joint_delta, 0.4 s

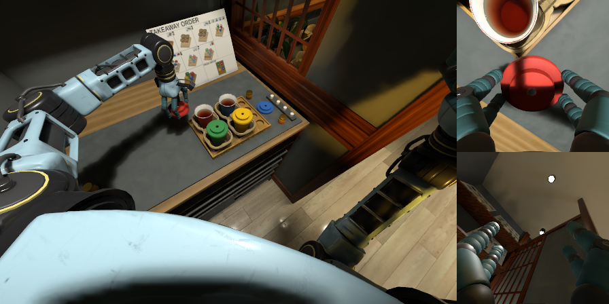R joints 7 -9 17 131 140 -52 -45, 369 -227 1410, 10 33 94, 4 -94 33, 85, tips 18 -50 131, 19 50 131, -19 50 131, -19 -50 131. L joints 62 57 -61 86 75 -94 30, 514 355 1000, -1 0 -100, -100 -9 1, 72, tips 19 43 131, 19 -45 131, -19 -46 131, -19 44 131. Torso joints 789. Base. Head 17 60. Camera 117 21 1472, 48 15 -87, 29 -96 0

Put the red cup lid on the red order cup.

R499500499502500500500501i500500500m500500500r500500500 L556353466417468481559485t500490499i500515500m500517500r500486500 B500500500
